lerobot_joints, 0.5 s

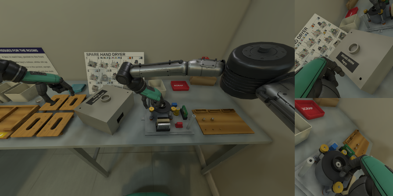R joints 107 8 -105 83 86 -111 151, 491 -38 123, -2 0 -100, 17 -99 0, 35, tips 13 21 124, 23 72 126, 6 71 126, -10 43 59, -22 41 54. L joints 81 85 -65 102 109 -66 -30, 485 362 193, 0 -1 -100, -72 70 -1, 39, tips 15 -9 124, 15 -84 126, 7 -43 74, -10 -40 66, -22 -39 60. Torso joints 242. Base. Camera 145 -3 481, 75 -3 -66, -3 -100 0
{"right_j1.pos": 107.4, "right_j2.pos": 8.3, "right_j3.pos": -105.4, "right_j4.pos": 83.2, "right_j5.pos": 85.5, "right_j6.pos": -110.8, "right_j7.pos": 151.1, "right_grip.pos": 36, "right_thumb_x.pos": 13.4, "right_thumb_y.pos": 21.4, "right_thumb_z.pos": 124.2, "right_index_x.pos": 23.1, "right_index_y.pos": 71.9, "right_index_z.pos": 125.8, "right_middle_x.pos": 5.9, "right_middle_y.pos": 70.9, "right_middle_z.pos": 125.7, "right_ring_x.pos": -10.1, "right_ring_y.pos": 42.9, "right_ring_z.pos": 59.2, "right_little_x.pos": -21.8, "right_little_y.pos": 40.6, "right_little_z.pos": 54.2, "left_j1.pos": 81.2, "left_j2.pos": 85.0, "left_j3.pos": -65.2, "left_j4.pos": 101.7, "left_j5.pos": 108.5, "left_j6.pos": -65.9, "left_j7.pos": -30.1, "left_grip.pos": 41, "left_thumb_x.pos": 15.2, "left_thumb_y.pos": -9.4, "left_thumb_z.pos": 124.5, "left_index_x.pos": 14.8, "left_index_y.pos": -84.4, "left_index_z.pos": 125.8, "left_middle_x.pos": 6.6, "left_middle_y.pos": -43.4, "left_middle_z.pos": 74.4, "left_ring_x.pos": -9.8, "left_ring_y.pos": -39.8, "left_ring_z.pos": 66.1, "left_little_x.pos": -21.5, "left_little_y.pos": -38.7, "left_little_z.pos": 60.1, "t1.pos": 241.9, "forward.pos": 0.0, "left.pos": 0.0, "turn_left.pos": 0.0}

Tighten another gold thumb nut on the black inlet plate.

{"right_j1.pos": 114.5, "right_j2.pos": 22.5, "right_j3.pos": -109.4, "right_j4.pos": 108.5, "right_j5.pos": 67.8, "right_j6.pos": -88.9, "right_j7.pos": 116.3, "right_grip.pos": 36, "right_thumb_x.pos": 14.3, "right_thumb_y.pos": 21.2, "right_thumb_z.pos": 124.2, "right_index_x.pos": 24.1, "right_index_y.pos": 71.8, "right_index_z.pos": 125.5, "right_middle_x.pos": 5.9, "right_middle_y.pos": 71.8, "right_middle_z.pos": 125.7, "right_ring_x.pos": -10.1, "right_ring_y.pos": 41.5, "right_ring_z.pos": 64.2, "right_little_x.pos": -21.2, "right_little_y.pos": 39.3, "right_little_z.pos": 59.2, "left_j1.pos": 81.2, "left_j2.pos": 85.0, "left_j3.pos": -65.2, "left_j4.pos": 101.7, "left_j5.pos": 108.6, "left_j6.pos": -65.9, "left_j7.pos": -30.1, "left_grip.pos": 41, "left_thumb_x.pos": 15.2, "left_thumb_y.pos": -9.5, "left_thumb_z.pos": 124.5, "left_index_x.pos": 14.8, "left_index_y.pos": -84.3, "left_index_z.pos": 125.8, "left_middle_x.pos": 6.6, "left_middle_y.pos": -43.4, "left_middle_z.pos": 74.5, "left_ring_x.pos": -9.9, "left_ring_y.pos": -39.8, "left_ring_z.pos": 66.0, "left_little_x.pos": -21.3, "left_little_y.pos": -38.6, "left_little_z.pos": 60.1, "t1.pos": 241.6, "forward.pos": 0.1, "left.pos": 0.1, "turn_left.pos": 0.0}
